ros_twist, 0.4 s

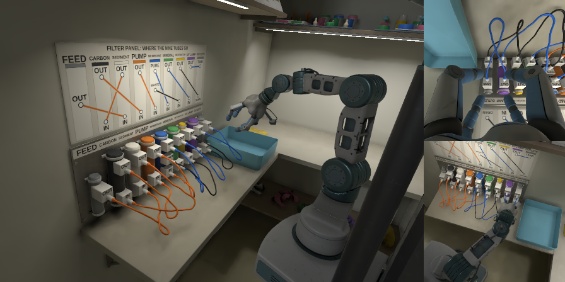R 561 -156 1120, 63 18 -75, 32 83 46, 68, tips 0 -43 157, 43 0 157, 0 43 157, -43 0 157. Base. Camera -102 664 1472, 64 -65 -40, -68 -72 8

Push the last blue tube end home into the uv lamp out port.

twist: {linear: {x: -0.118, y: -0.107, z: 0.034}, angular: {x: -0.16, y: 0.57, z: 0.01}}
gripper: {position: 0.067}
thumb: {thumb_x: 0.000, thumb_y: 0.000, thumb_z: 0.000}
index: {index_x: 0.000, index_y: 0.000, index_z: 0.000}
middle: {middle_x: 0.000, middle_y: 0.000, middle_z: 0.000}
ring: {ring_x: 0.000, ring_y: 0.000, ring_z: 0.000}
cmd_vel: {linear: {x: 0.000, y: 0.000}, angular: {z: 0.000}}
